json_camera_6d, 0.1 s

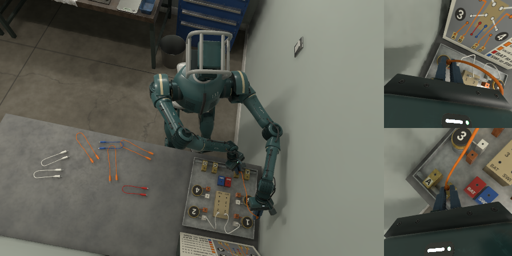R 274 256 1389, 31 72 62, -70 62 -36, 11. L 328 451 1192, -7 86 51, -99 0 -13, 11. Base. Camera 2203, 12 -41 -91
{"right": {"position": [0.274, 0.256, 1.389], "rotation": [0.645, 0.322, -0.692, -0.698, 0.616, -0.364], "gripper": 0.011}, "left": {"position": [0.328, 0.451, 1.192], "rotation": [0.107, 0.511, -0.853, -0.992, -0.004, -0.128], "gripper": 0.011}, "base": [0.000, 0.000, 0.000]}

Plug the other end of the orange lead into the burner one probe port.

{"right": {"position": [0.275, 0.263, 1.397], "rotation": [0.643, 0.320, -0.696, -0.701, 0.612, -0.366], "gripper": 0.000}, "left": {"position": [0.330, 0.454, 1.195], "rotation": [0.108, 0.510, -0.853, -0.992, -0.004, -0.128], "gripper": 0.000}, "base": [0.000, 0.000, 0.000]}
